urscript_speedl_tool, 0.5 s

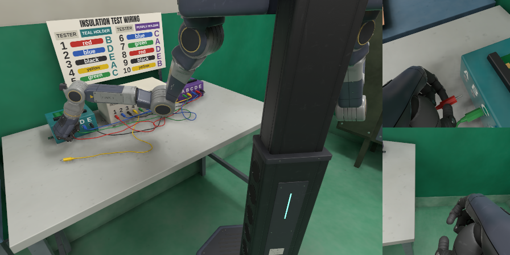R 552 377 1074, -40 91 -6, -14 0 99, 12, tips 17 28 106, 17 66 108, 6 43 74, -10 40 66, -21 39 59. L -513 489 810, -3 87 49, 76 -30 58, 0, tips 19 -35 106, 19 -56 108, 6 -45 62, -10 -43 56, -22 -42 51. Base. Camera 532, -2 50 87, 100 3 0

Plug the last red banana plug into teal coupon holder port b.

speedl(in_tool([0.000, 0.000, 0.000, 0.00, 0.00, 0.00]), a=5) # right
rq_move(223) # right
set_thumb([0.000, 0.000, 0.000]) # right
set_index([0.000, 0.000, 0.000]) # right
set_middle([0.000, 0.000, 0.000]) # right
set_ring([0.000, 0.000, 0.000]) # right
set_little([0.000, 0.000, 0.000]) # right
speedl(in_tool([0.010, -0.006, 0.024, -0.01, -0.01, 0.00]), a=5) # left
rq_move(255) # left
set_thumb([-0.005, 0.024, 0.017]) # left
set_index([-0.005, -0.019, 0.016]) # left
set_middle([0.000, 0.000, 0.000]) # left
set_ring([0.000, 0.000, 0.000]) # left
set_little([0.000, -0.001, -0.002]) # left
set_base([0.000, 0.000, 0.000])
